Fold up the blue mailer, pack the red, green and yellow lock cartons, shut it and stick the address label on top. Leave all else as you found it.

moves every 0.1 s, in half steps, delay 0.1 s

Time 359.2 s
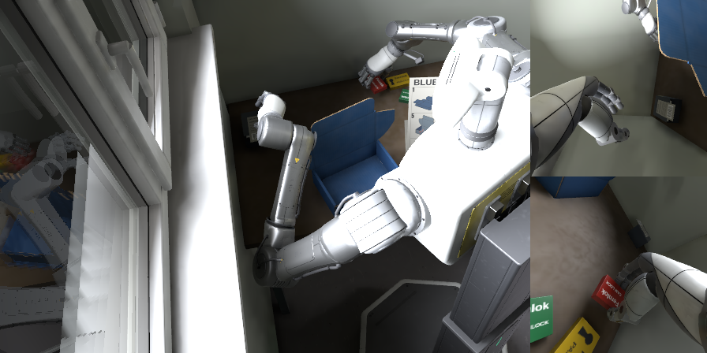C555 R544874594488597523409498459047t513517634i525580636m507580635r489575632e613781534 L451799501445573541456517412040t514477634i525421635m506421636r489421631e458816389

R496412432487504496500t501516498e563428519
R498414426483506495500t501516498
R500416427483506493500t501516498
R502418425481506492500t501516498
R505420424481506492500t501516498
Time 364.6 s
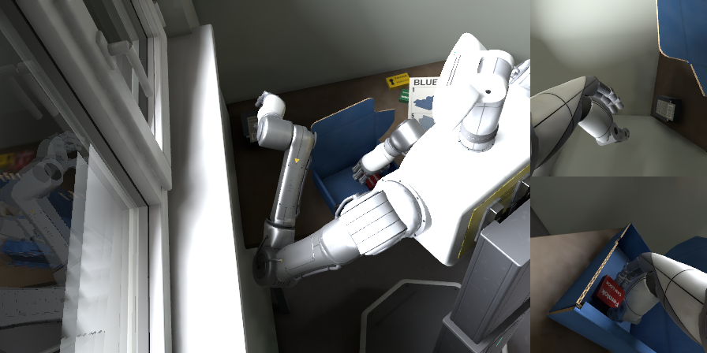C555 R528886498488597523408498460047t513517634i525580635m507580636r488575632e637807512 L451799501445573541456517412040t514477634i525421635m506421636r489421631e457817390

Rt500504500i500498500m500499500r500499500
Rt500499500i500501500m500501500r500501500
hold
Ri500501500m500501500r500502500
Rt500499500i500501500m500501500r500502500
Rt500498500i500503500m500503500r500504500
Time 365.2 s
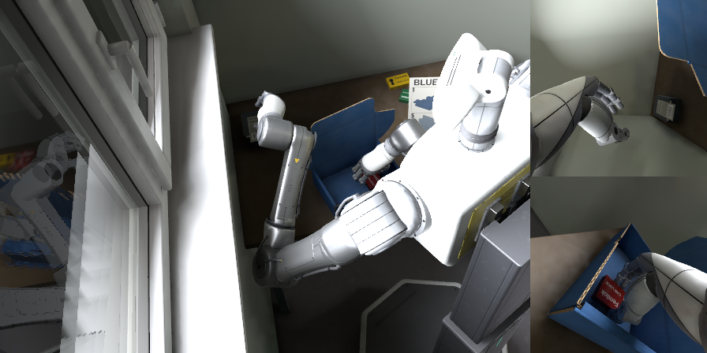C555 R528886498488597523408498460051t513515634i525581635m507582636r488576632e637807512 L451799501445573541456517412040t514477634i525421635m506421636r489421631e457817390

Rt499494500i500507500m500507500r500508500
Rt499493500i500510500m500510500r500512500
Rt499492500i500511500m499511500r500514500
Rt499492500i500511500m499511500r500515499
Rt499491500i499511500m500511500r500514499
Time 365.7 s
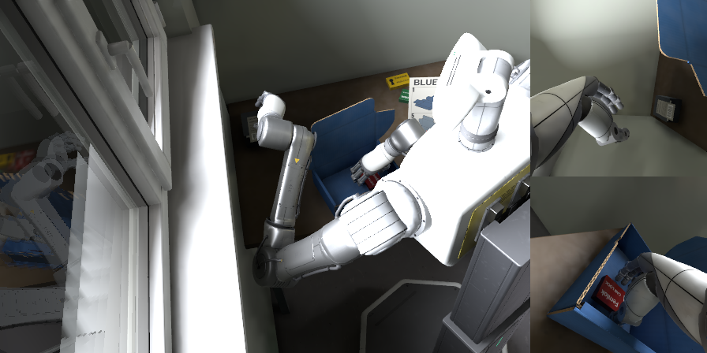C555 R528886498488597523408498460072t511506634i525594636m507594636r488592632e637807512 L451799501445573541456517412040t514477634i525421635m506421636r489421631e457817390

Rt498490499i499511500m500511499r500513499
Rt498490499i500510500m500511499r500510500
Ri500506500r500508500
Ri500503500
Ri500501500
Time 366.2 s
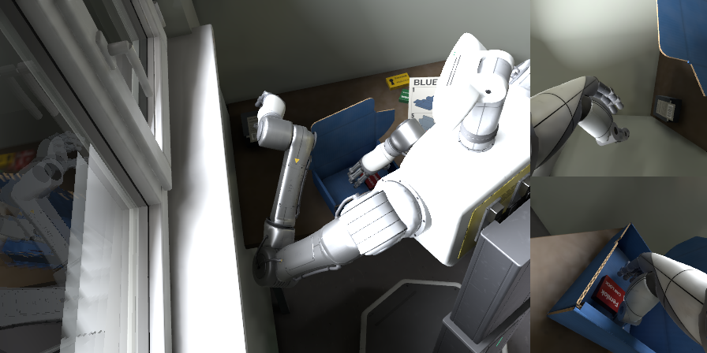C555 R528886498488597523408498460101t509492633i525609636m507610635r488610631e637807512 L451799501445573541456517412040t514477634i525421635m506421636r489421631e457817390

hold
R501496498
hold
R501494498
R501476498
R501454498
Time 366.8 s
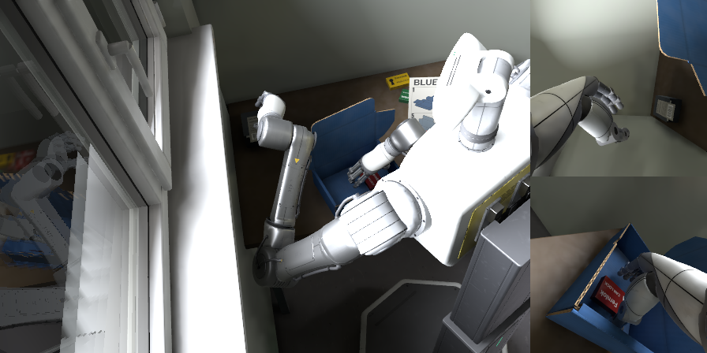C555 R529885498488597523408498460102t509492633i525610636m507610635r488611631e637806513 L451799501445573541456517412040t514477634i525421635m506421636r489421631e457817390

R502432501
R502418499
R501410498
R500408500
R500404515501494498500
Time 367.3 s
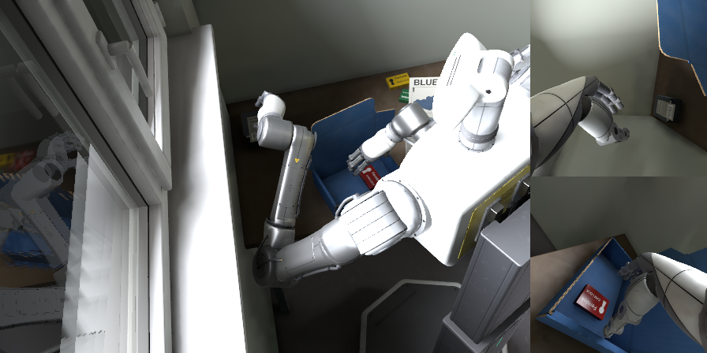C555 R529865498487596523408497460102t509492633i525610636m507610635r488611631e639798519 L451799501445573541456517412040t514477634i525421635m506421636r489421631e457817390

R502400528501486496500
R502396534499484496500
R501396536499484496500
R503396537499482496500e489368551
R503396537502482494500e485362543
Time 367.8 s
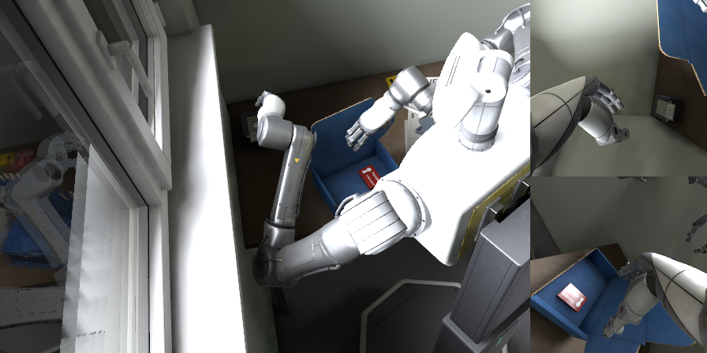C555 R529836507487597522415500448102t509492633i525610636m507610635r488611631e637767536 L451799501445573541456517412040t514477634i525421635m506421636r489421631e457817390

R505396539502482494500
R507398540499482496500
R505398544499482496500
R507400544500482494500
R511400547500480494500
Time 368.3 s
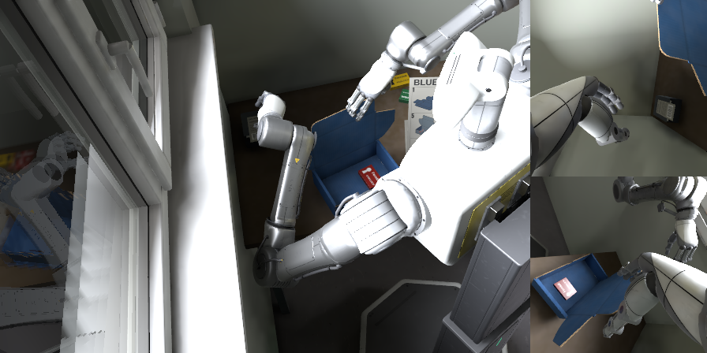C555 R530812517487597521424504436102t509492633i525610636m506610635r488611631e637740540 L451799501445573541456517412040t514477634i525421635m506421636r489421631e458816389

R515404553502478494500
R521412561502478494500
R529428568500478492500
R540468575500480494500
R547514577501486496500
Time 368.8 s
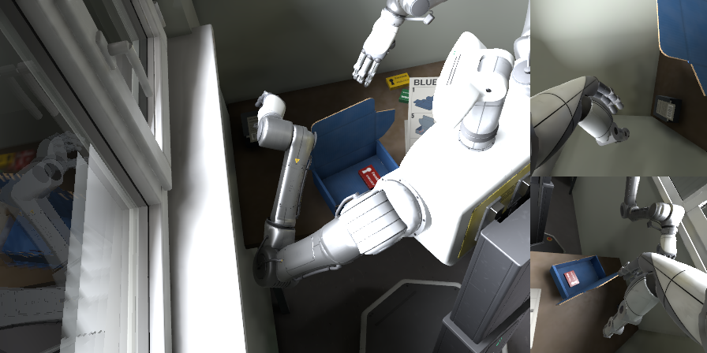C555 R536791532488597520438508422102t509492633i525610636m506610635r488611631e640720538 L451799500445573541456517412040t514477634i525421635m506421636r489421631e458816389

R549554572501496496500
R544574562501504498500
R538582554502510501500e513532500
R535586549502514501500e508532500
R533588548501516502500e506538502
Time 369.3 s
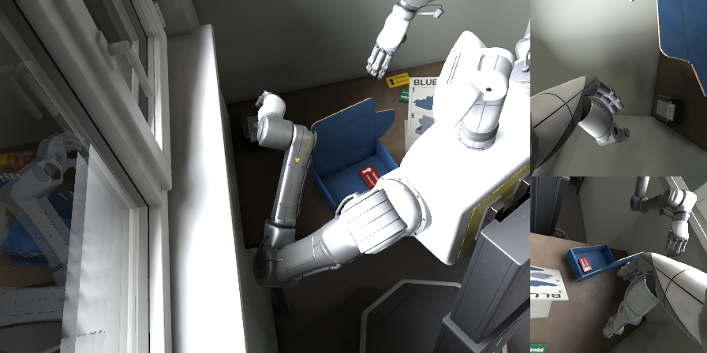C555 R549810551489597520437509423102t509492633i525610636m506610635r488611631e645728537 L451799501445573541456517412040t514477634i525421635m506421636r489421631e458816389

R531588549501518502500e501540502
R530586551503520503500
R528586552501522504500
R526582558501524504500
R527580561503526505500
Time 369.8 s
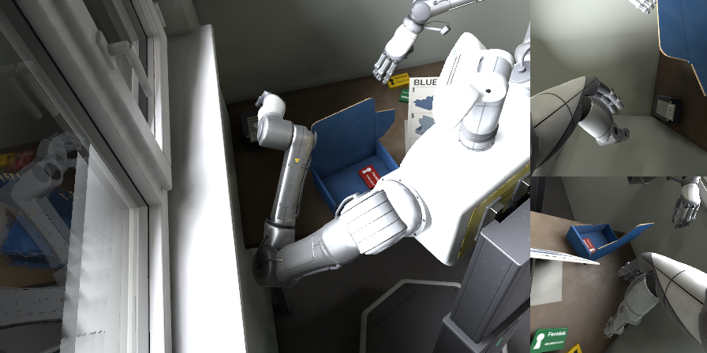C555 R556831564490597521425506434102t509492633i525610636m506610635r488611631e646737537 L451799501445573541456517412040t514477634i525421635m506421636r489421631e457817390

R526576565503528505500
R524574570500530506500e477554506
R521568575500532506500
R520562579502532507500
R520556584502534507500
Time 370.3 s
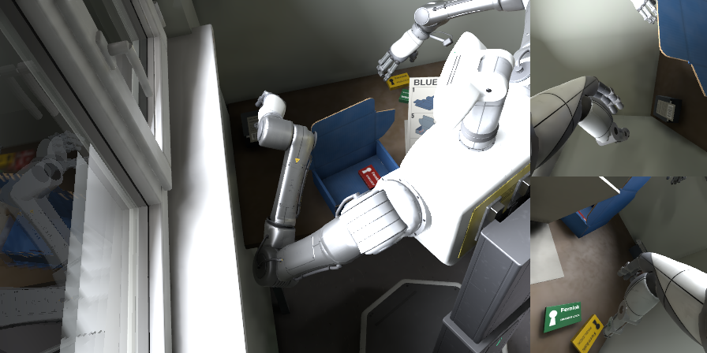C555 R563853586491597523409502459102t509492633i525610636m506610635r488611631e642754537 L451799501445573541456517412040t514477634i525421635m506421636r489421631e457817390

R520548586502534507500
R514534569501528504500
R507520544501520502500
R500504521501510502500
hold
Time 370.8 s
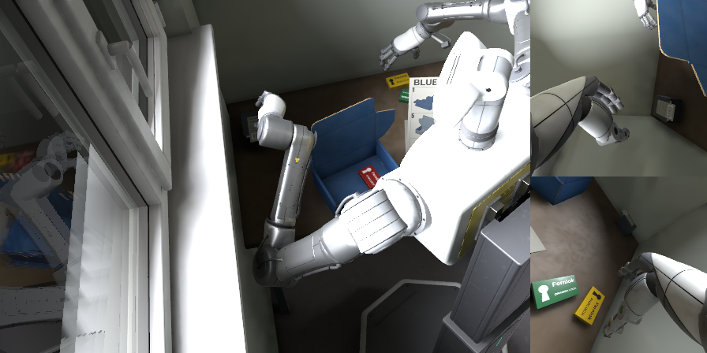C555 R567862601493597524402498479102t509492633i525610636m506610635r488611631e636764537 L451799501445573541456517412040t514477634i525421635m506421636r489421631e457817390

R499496498
hold
R499504498
R498538499500504500500e470530497
R498574501e449560489
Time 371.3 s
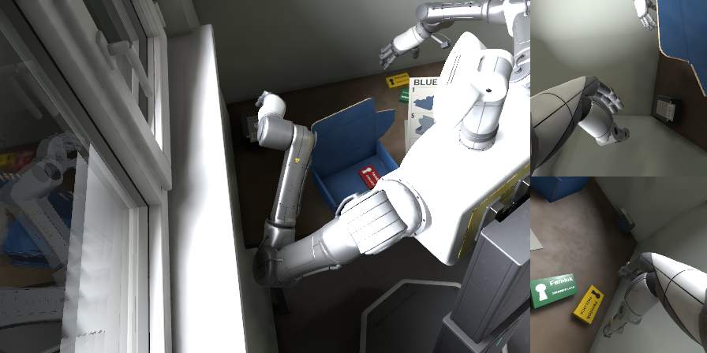C555 R567863602492597525402497479102t509492633i525610636m506610635r488611631e635765537 L451799501445573541456517412040t514477634i525421635m506421636r489421631e457817390

R498592499e434580482
R498590499502502501500e427580478
R499570498
R500546494
R502520494
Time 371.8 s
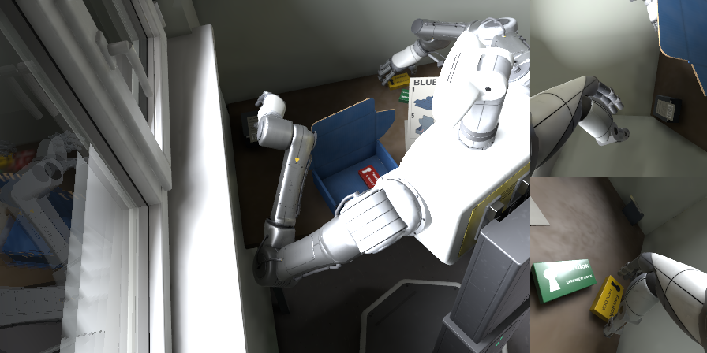C555 R566885602492597524402497482102t509492633i525610636m506610635r488611631e621783533 L451799501445573541456517412040t514477634i525421635m506421636r489421631e458816389

R501504496
hold
hold
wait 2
R500494494
R500492492
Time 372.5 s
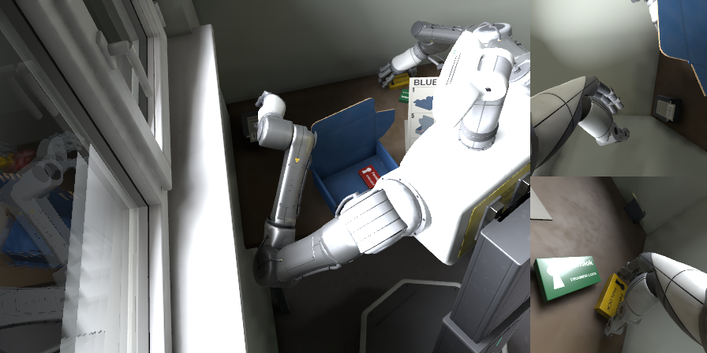C555 R567887602493597525402497482102t509492633i525610636m506610635r488611631e617786532 L451799501445573541456517412040t514477634i525421635m506421636r489421631e458816389

R500492494
hold
hold
hold
Rt501504500i500498500m500497500r500497500
Rt501506500i500496500m500494500r500495500
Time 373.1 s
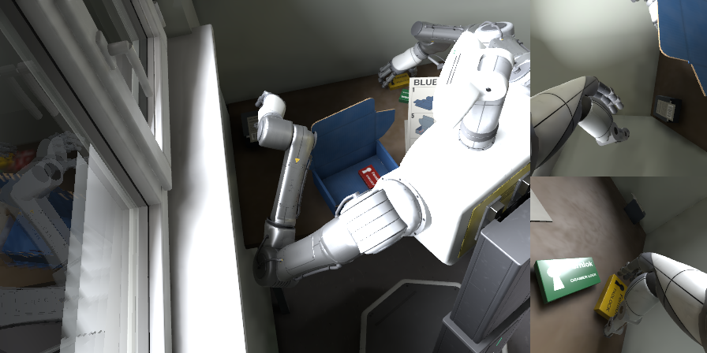C555 R567886602493597525402497482102t509492633i525610636m506610635r488611631e618785532 L451799501445573541456517412040t514477634i525421635m506421636r489421631e458816389

Ri500496499r500495500
Rt501505500i500496499m500495500r500495500
Rt501506500i500496500m500495500r500495500
Rt501506500i500494500m500495500r500495500
Rt501506500i500493500m500495500r500495500
